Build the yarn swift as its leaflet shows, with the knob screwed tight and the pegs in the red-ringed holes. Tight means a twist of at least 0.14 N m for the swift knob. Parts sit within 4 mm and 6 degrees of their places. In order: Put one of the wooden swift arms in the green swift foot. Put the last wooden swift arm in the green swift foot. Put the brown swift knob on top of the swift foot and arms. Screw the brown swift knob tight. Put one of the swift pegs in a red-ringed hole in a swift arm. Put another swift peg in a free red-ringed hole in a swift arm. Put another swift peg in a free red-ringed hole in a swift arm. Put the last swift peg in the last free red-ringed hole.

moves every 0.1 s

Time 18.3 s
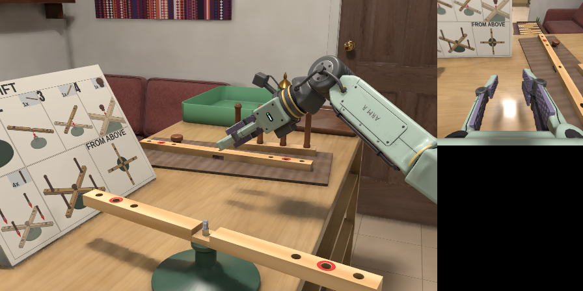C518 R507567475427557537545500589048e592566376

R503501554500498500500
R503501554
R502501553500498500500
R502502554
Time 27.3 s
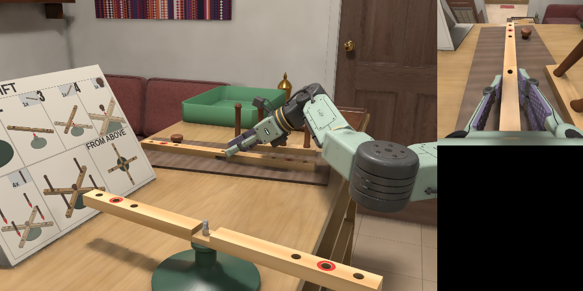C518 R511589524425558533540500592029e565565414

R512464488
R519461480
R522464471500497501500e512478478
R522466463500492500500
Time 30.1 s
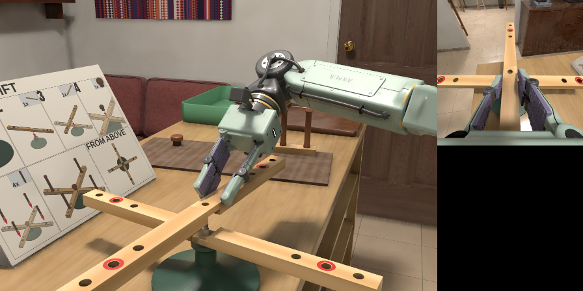C518 R498565400455557431416500555029e592539381

hold
hold
hold
R501502500
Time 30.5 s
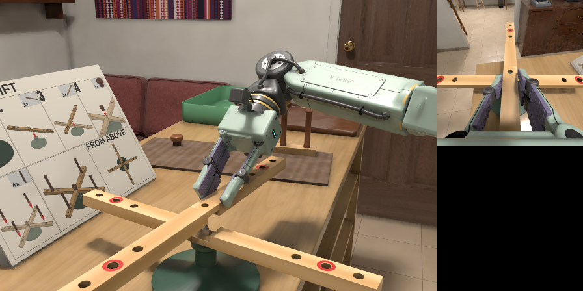C518 R498565400455558432416500555029e592539381

R501504499
R501505499
R501505500
R501505500
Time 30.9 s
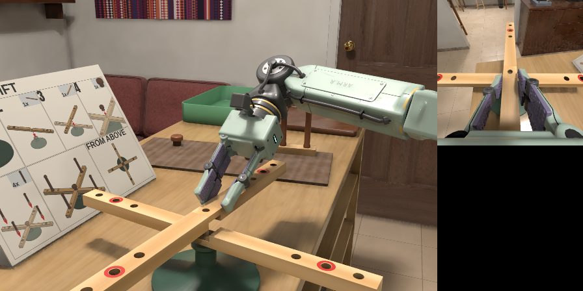C518 R499567400455558432416500555029e592540381

R500506500
R500506500
R500506501
R500505500
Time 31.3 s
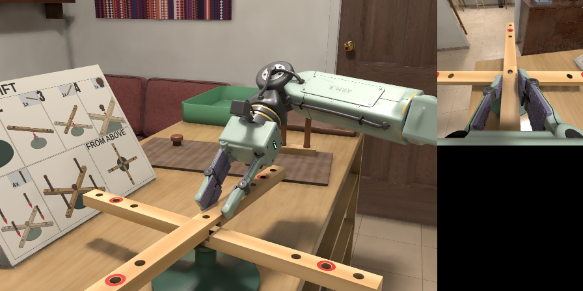C518 R499570400455558432416500555029e592541381

R500505500
R500505500
R500504500
R500504500
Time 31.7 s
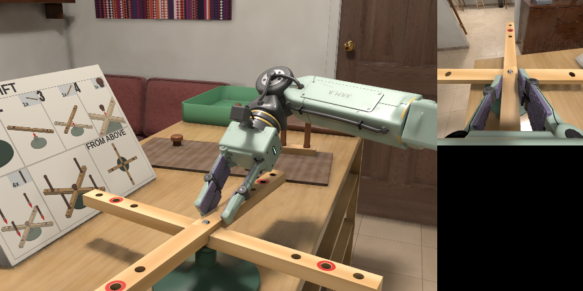C518 R499572400455557432416500555029e592542380

R500505500
R500506500
R500505500
R500503501
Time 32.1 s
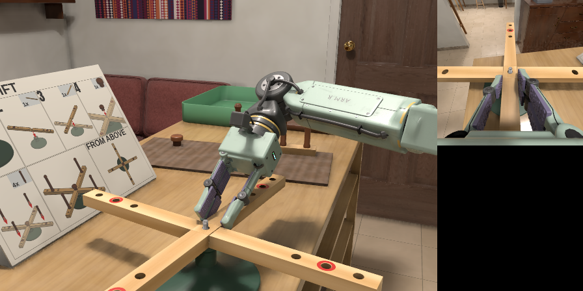C518 R499574400455558432416500555029e592543380

hold
hold
R500501500500500500521
hold
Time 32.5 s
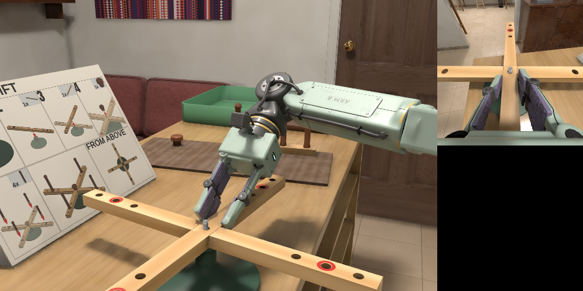C518 R499574400455557431416500555034e592543380

hold
hold
hold
hold
R501497500500500500508
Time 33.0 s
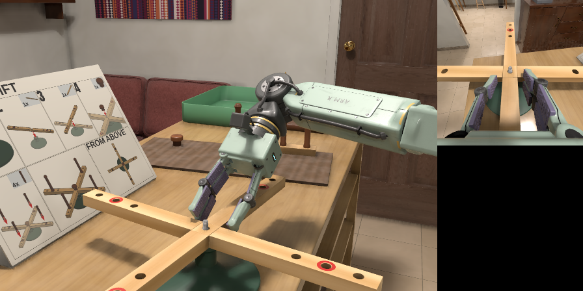C518 R499575400455557431416500555050e592543380

R502486503
R503475508
R504476522502499498500
R504483536504497497500
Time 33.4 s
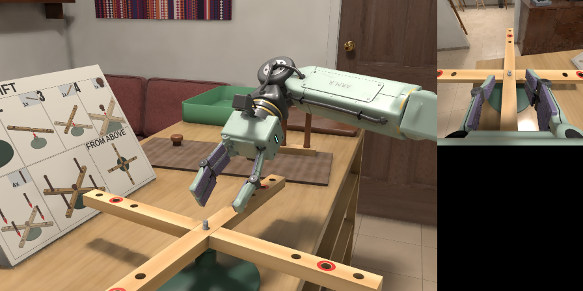C518 R500567404456558432416500554058e591539382

R503495549506496497500e478483531
R502502555507495497500e476483536
R503505558508494496500e476484539
R503507558509493496500e475492540
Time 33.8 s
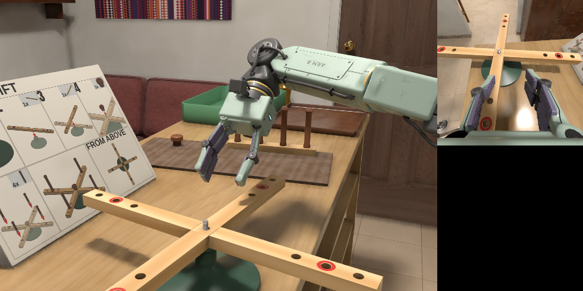C518 R501567425464567435413500549058e581534396

R503506558511493496500e479492539
R503507558513493496500e481495538
R503506557514492497500e482498537
R503507558515491497500e485497538
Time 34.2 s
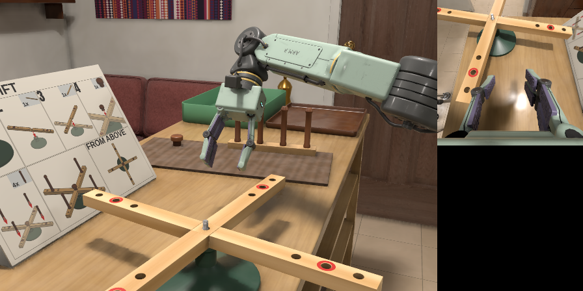C518 R503569449474579444408497538058e573531412

R503507558515491497500e487499537
R503506558515491497500
R503506558515492497500
R503506557515492497500
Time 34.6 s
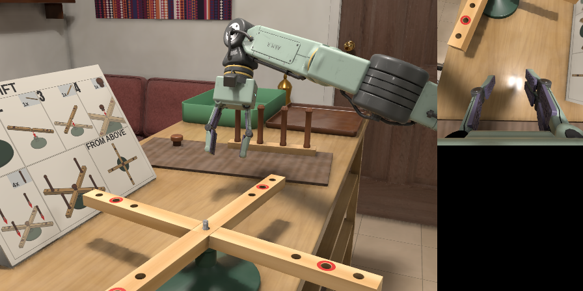C518 R504572474485590459403495525058e568533428

R503507557515492497500e491506534
R503507557515491497500e495502533
R502506558514491497500
R502506558515491497500
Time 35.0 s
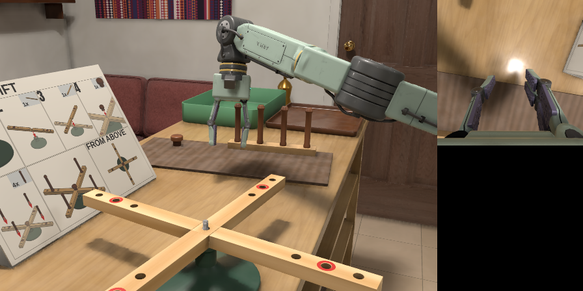C518 R506574498494597477401496511058e565535443

R502506557515492498500
R503506553514492498500
R502504546512493498500
R501504534509495499500
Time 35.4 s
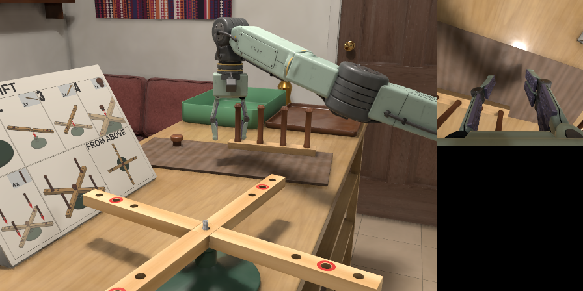C518 R507577519500600495400500499058e564539456

R500502518
R500500506502499500500
hold
R500500499
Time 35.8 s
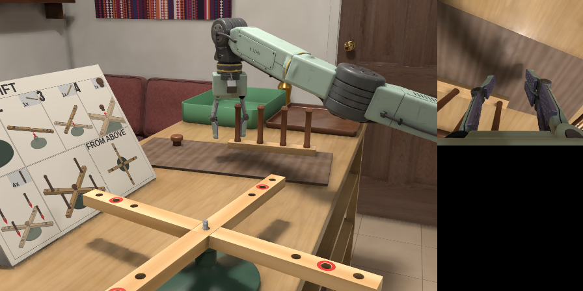C518 R507577524500600500400500497058e564540459

hold
hold
B501500500
B508500500
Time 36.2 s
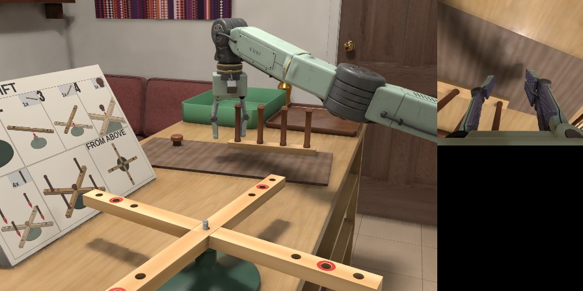C518 R507577524500600500400500497058e564540458

B520499500
B536499500
B548499500
B558499499
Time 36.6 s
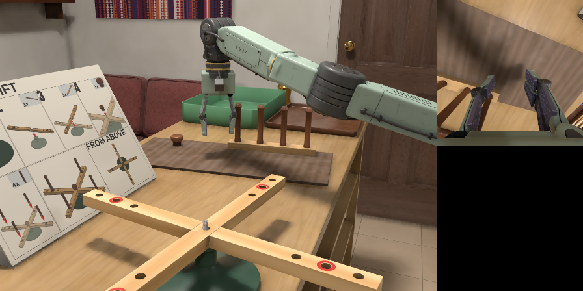C518 R498577532500600500400500497058e555540466

B563498499
B564498499
B560498500
B552499500
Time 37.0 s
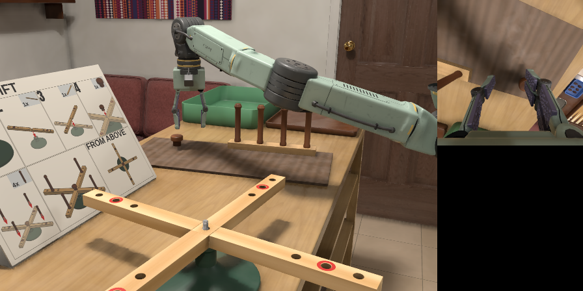C518 R479577550500600500400500497058e535540484

B540499500
B526499500
hold
hold
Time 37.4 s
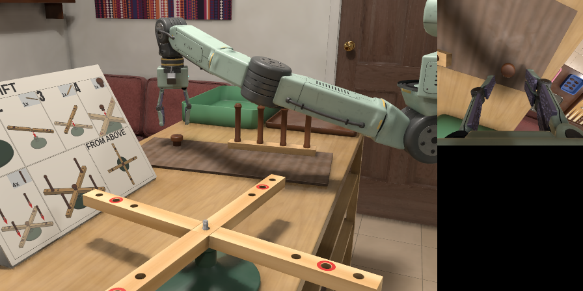C518 R469578558500600500400500497058e526540492

hold
R501509499 B501500500
R501521500
R501526499
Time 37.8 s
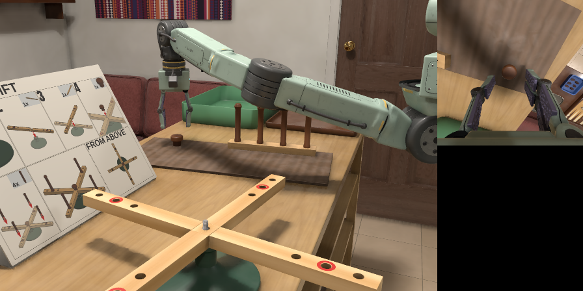C518 R470581557500600500400500497058e526542490

R501523499
R501520499
R500518500
R499511500
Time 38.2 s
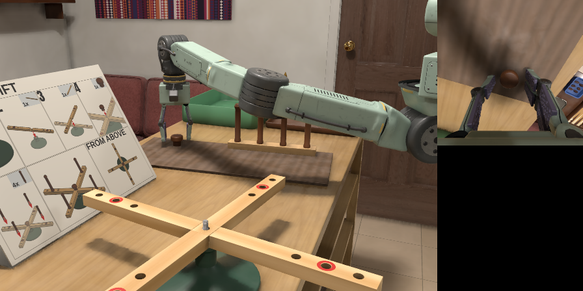C518 R470590557500600500400500497058e524546487

hold
hold
R501500500501500500460
R501500500501500500460
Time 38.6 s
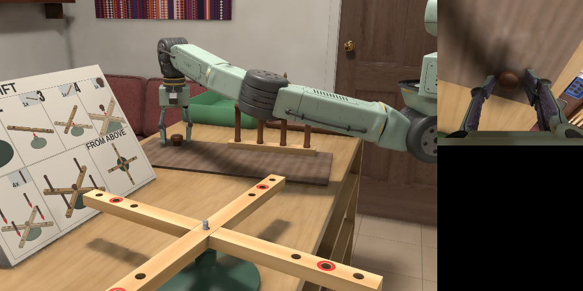C518 R470591557500600500400500497057e524546487

R500500500500500500460
R500500500500500500460
R500500500500500500460
R500499500500500500464
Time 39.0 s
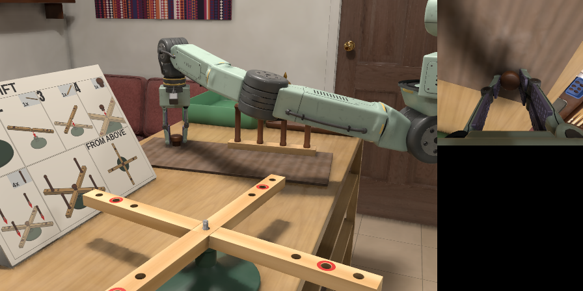C518 R470591557500600501400500497034e524546486

hold
R500500500
hold
hold
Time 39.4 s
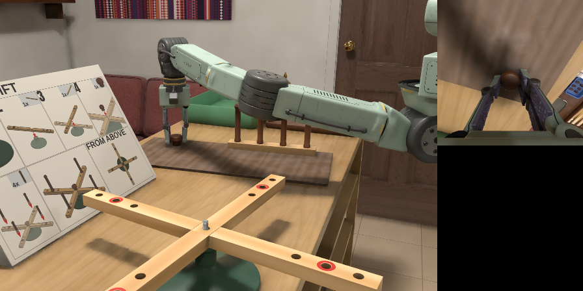C518 R470591557500600500400500497033e524546486

R500487497500499500500
R500476491500498500500
R500474475500495500500
R499482459500491500500
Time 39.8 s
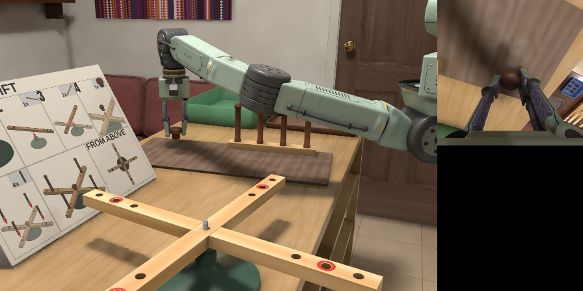C518 R470583553500600500400500494033e525543484

R498488447500488500500
R498490445500487500500
R499491446499488499500
R499491445499488499500
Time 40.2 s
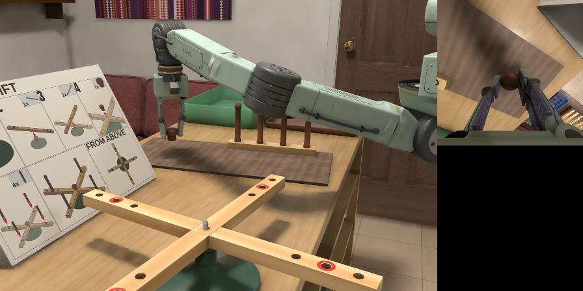C518 R469579531499600500403499477033e527540464

R499491445500487499500
R499491445500487499500
R499491445500487499500
R499491446500488500500e513499467
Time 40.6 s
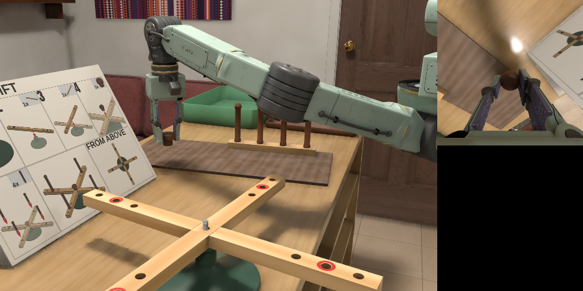C518 R469575508500600501409500459033e532538448

R498491446499488500500
R498492445499488500500
R499491447500488500500
R499491446500487500500
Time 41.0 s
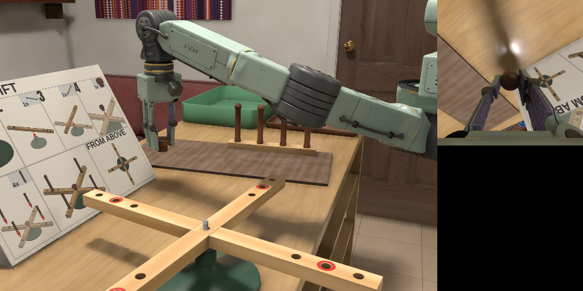C518 R468571486499600500417500444033e538537435

R499491444500487499500
R499492445499488499500
R499492446499488500500
R499491445499487500500
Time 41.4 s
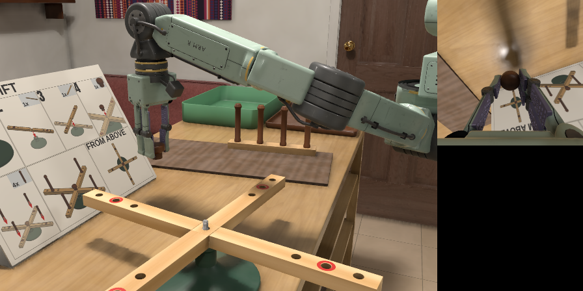C518 R467568463500600500428500430033e545535427

R499491446500488500500
R498491445500488500500
R499492446499488500500
R499492448499488500500
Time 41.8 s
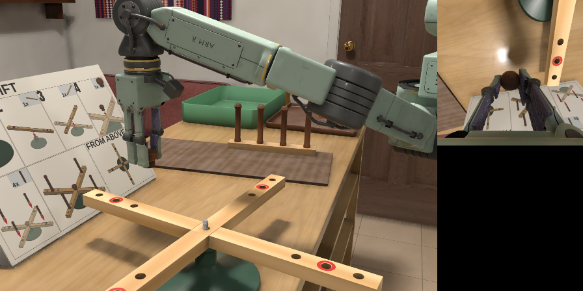C518 R466564440500600500442500419033e549534422

R499493460499490500500
R499495469499493500500
R500497484499496500500
hold
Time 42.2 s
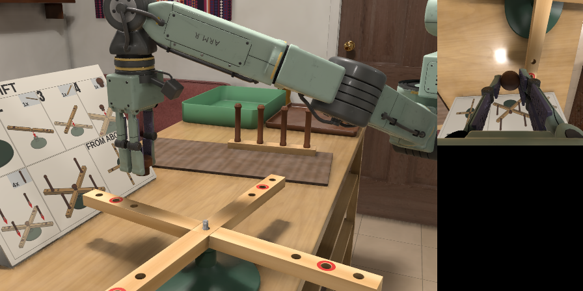C518 R466562427500600500451500413033e550533422

hold
hold
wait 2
R499500500
hold
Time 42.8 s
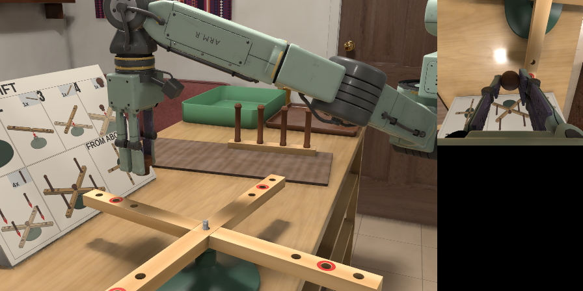C518 R466562427500600500451500413033e550533422

hold
R500500501
hold
hold
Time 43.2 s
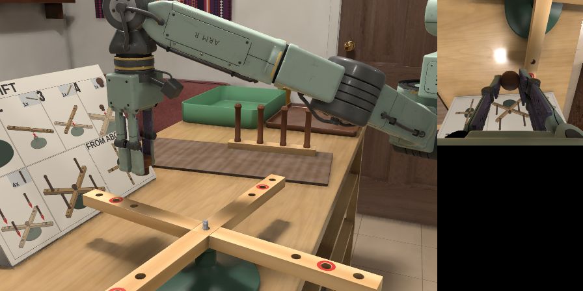C518 R466562428500600499451500413033e550533422

B497501500
B487503500
B471505500
B456508500
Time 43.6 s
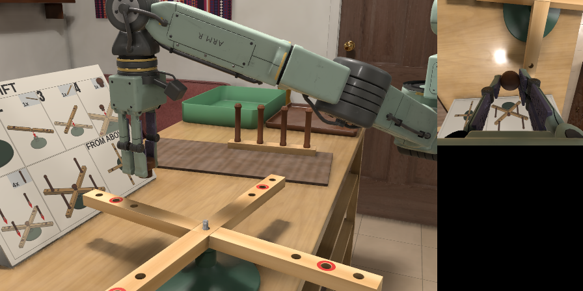C518 R469562424501600499451500413033e553533418

B446510500
B441511500
B440511500
B445510500
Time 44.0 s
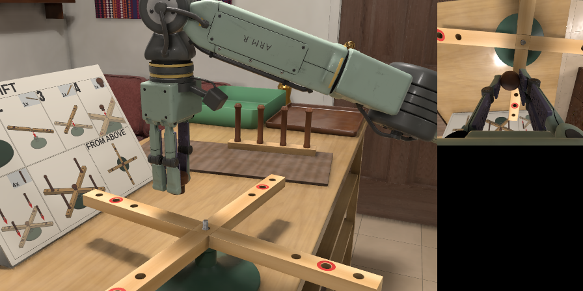C518 R484562405500600500451500413033e568533400

B452509499
B466507499
B481504500
hold
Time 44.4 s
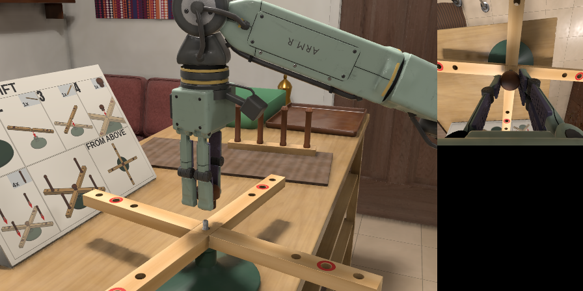C518 R495562393500600500451500413033e579533388

hold
hold
hold
hold
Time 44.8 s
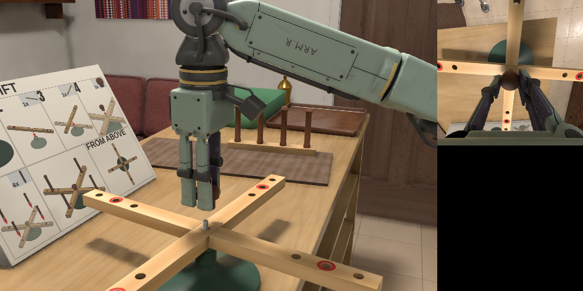C518 R494562394500600499451500413033e578533388

hold
hold
R500501499
R499503498
R499504497
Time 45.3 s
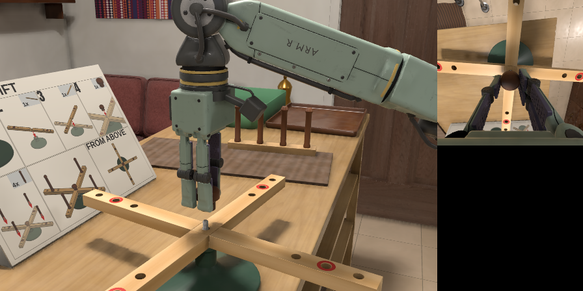C518 R494562393500600500451500413033e578533388

R500505498
R500505500
R500506500
R500506500
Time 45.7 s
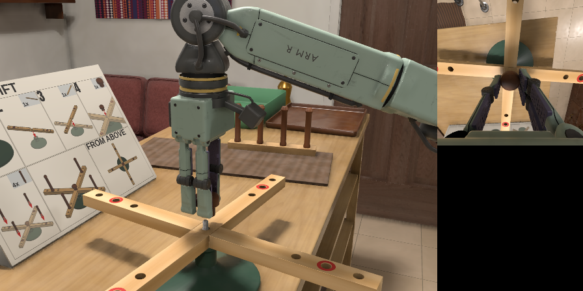C518 R494565393500600499451500413033e579534387

R500506500
R500505501
R500506500
R500506500
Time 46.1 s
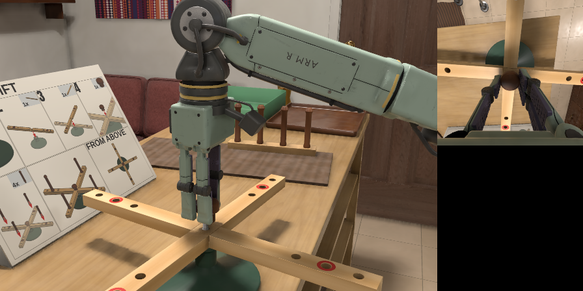C518 R494567393500600499451500413033e579535386

R500506500
R500507500
hold
R499500500
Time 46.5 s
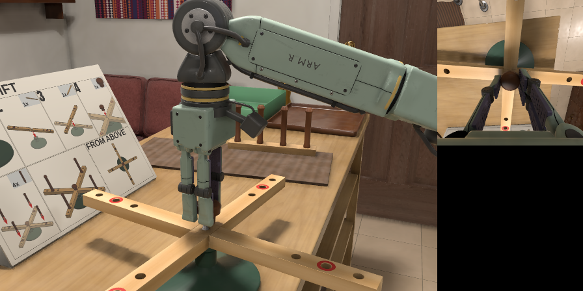C518 R494567393500600499451499413033e579535385

hold
hold
R500500500
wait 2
R500501500
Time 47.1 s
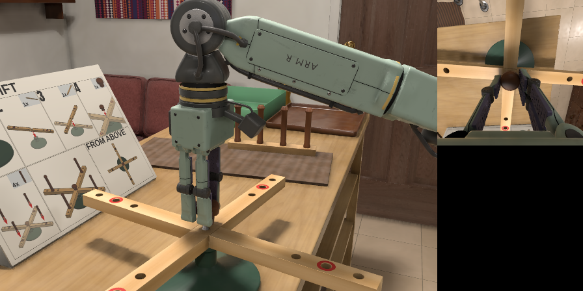C518 R494567393500600500451500413033e579535386

R500502500
R500503500
R500504500
R500505500
hold
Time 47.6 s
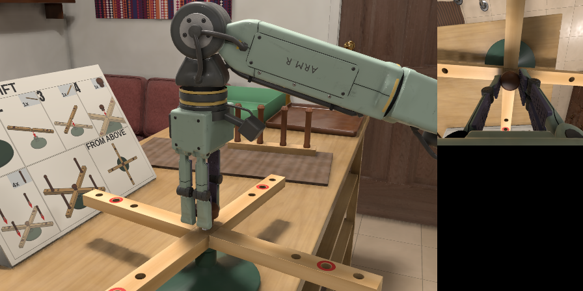C518 R494568393500600500451500413033e579536385

hold
R501501499500514500500
R501501499500530500500
R501501499500545500500
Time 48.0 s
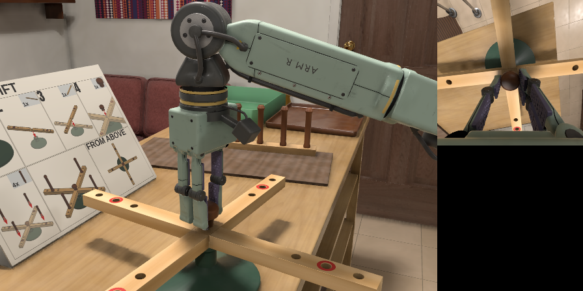C518 R494568393500600500430500429033e579536385

R501502499499554500500
R501502499499559500500
R501502498500559500500
R500502498500560500500
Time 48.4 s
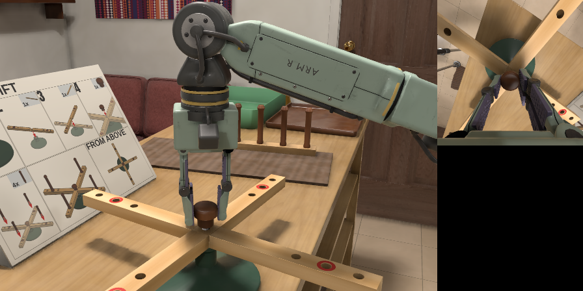C518 R494568393499600500400499504033e579537385

R500502498500560500500
R500502498500561500500
R500502498500559500500
R500502498499561500500
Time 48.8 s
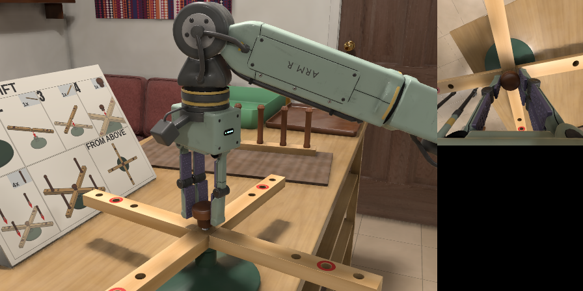C518 R494568393499600500437499578033e579538384

R500502498499561500500e501496500
R499502498500560500500
R499502498500560500500
R499502498500561500500
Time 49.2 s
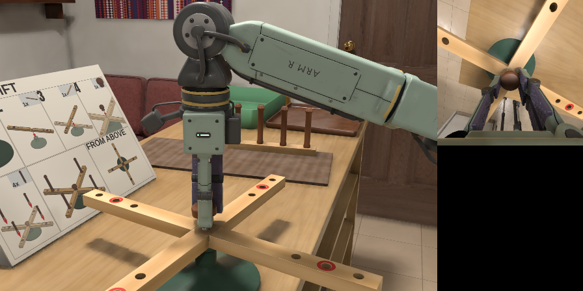C518 R494568393499600500517500599033e579538384

R499502499500561500500
R499502499500560500500
R499502499500560500500
R499502499500561500500
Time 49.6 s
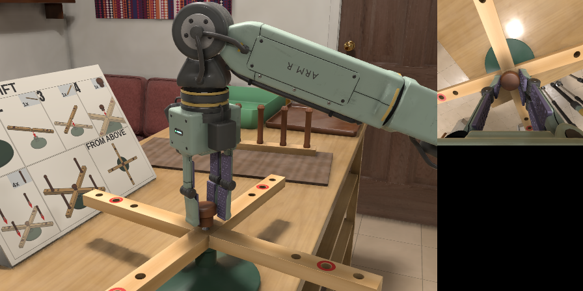C518 R494568393500600501586500551033e579539384

R499502500499561500500e499494502
R499502500499559500500
R499502500499560500500
R499502500500560500500
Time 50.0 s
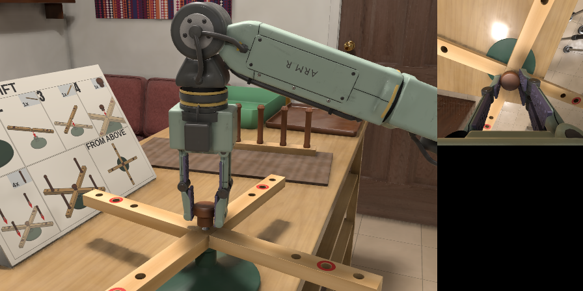C518 R494568393500600500596500471033e579538385

R499502500500561499500
R500502500500561499500
R500502501499559500500
R500503501499553500500
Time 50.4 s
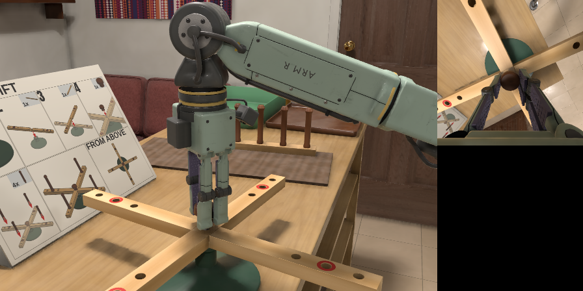C518 R494568393500600500542500409033e578538385

R500503500500545500500
R500503500500527499500
R500503500500510500500
hold
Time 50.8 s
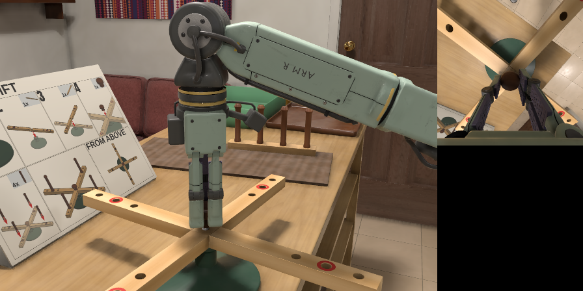C518 R494568393500600500511500401033e578539385

hold
R500500500
hold
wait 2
R500501500500483500514
